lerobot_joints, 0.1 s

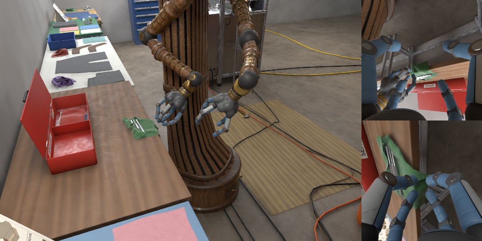R joints 10 -58 9 129 -32 -93 -15, -45 -456 867, -47 -52 -71, 86 -11 -50, 32, tips 0 -26 179, 26 0 178, 0 26 179, -25 0 179. L joints -50 47 -39 46 63 -88 -138, 241 -474 932, -56 -12 -82, 71 -57 -40, 119, tips 0 70 179, 70 0 179, 0 -69 179, -69 0 179. Torso joints 531. Base. Camera 654 -1505 1599, -42 75 -51, 88 47 -3
{"right_j1.pos": 10.5, "right_j2.pos": -57.8, "right_j3.pos": 9.4, "right_j4.pos": 129.3, "right_j5.pos": -31.7, "right_j6.pos": -93.1, "right_j7.pos": -15.1, "right_grip.pos": 16, "right_thumb_x.pos": 0.0, "right_thumb_y.pos": -25.8, "right_thumb_z.pos": 179.1, "right_index_x.pos": 25.5, "right_index_y.pos": 0.1, "right_index_z.pos": 178.5, "right_middle_x.pos": 0.3, "right_middle_y.pos": 25.6, "right_middle_z.pos": 178.6, "right_ring_x.pos": -25.4, "right_ring_y.pos": 0.1, "right_ring_z.pos": 178.7, "left_j1.pos": -49.7, "left_j2.pos": 47.2, "left_j3.pos": -39.4, "left_j4.pos": 46.1, "left_j5.pos": 62.5, "left_j6.pos": -87.5, "left_j7.pos": -138.3, "left_grip.pos": 61, "left_thumb_x.pos": 0.0, "left_thumb_y.pos": 69.6, "left_thumb_z.pos": 178.7, "left_index_x.pos": 69.6, "left_index_y.pos": 0.1, "left_index_z.pos": 178.5, "left_middle_x.pos": 0.0, "left_middle_y.pos": -69.3, "left_middle_z.pos": 178.6, "left_ring_x.pos": -69.2, "left_ring_y.pos": 0.0, "left_ring_z.pos": 178.6, "t1.pos": 530.8, "forward.pos": 0.0, "left.pos": 0.0, "turn_left.pos": 0.0}

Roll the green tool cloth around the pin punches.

{"right_j1.pos": 10.5, "right_j2.pos": -57.8, "right_j3.pos": 9.4, "right_j4.pos": 129.4, "right_j5.pos": -31.3, "right_j6.pos": -93.1, "right_j7.pos": -15.2, "right_grip.pos": 20, "right_thumb_x.pos": 0.0, "right_thumb_y.pos": -30.6, "right_thumb_z.pos": 178.1, "right_index_x.pos": 30.8, "right_index_y.pos": 0.1, "right_index_z.pos": 178.5, "right_middle_x.pos": 0.3, "right_middle_y.pos": 30.3, "right_middle_z.pos": 178.6, "right_ring_x.pos": -30.7, "right_ring_y.pos": 0.1, "right_ring_z.pos": 178.6, "left_j1.pos": -49.7, "left_j2.pos": 47.2, "left_j3.pos": -39.4, "left_j4.pos": 46.1, "left_j5.pos": 62.5, "left_j6.pos": -87.5, "left_j7.pos": -138.3, "left_grip.pos": 61, "left_thumb_x.pos": 0.0, "left_thumb_y.pos": 69.2, "left_thumb_z.pos": 178.8, "left_index_x.pos": 69.2, "left_index_y.pos": 0.1, "left_index_z.pos": 178.6, "left_middle_x.pos": 0.0, "left_middle_y.pos": -69.8, "left_middle_z.pos": 178.6, "left_ring_x.pos": -68.9, "left_ring_y.pos": 0.0, "left_ring_z.pos": 178.6, "t1.pos": 530.8, "forward.pos": 0.1, "left.pos": -0.1, "turn_left.pos": 0.0}
